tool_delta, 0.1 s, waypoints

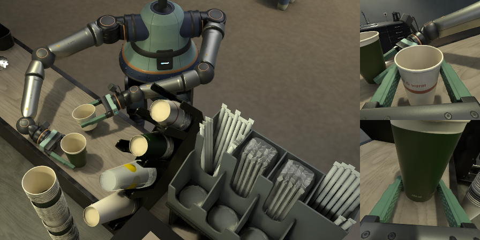R -310 1168 736, 86 27 -43, -45 0 -90, 63. L -315 1110 882, -88 14 -45, -46 1 89, 63. Camera 2258, 4 78 62, 100 -6 0

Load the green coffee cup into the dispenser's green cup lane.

R575509507487500504499 L500500500500500500499
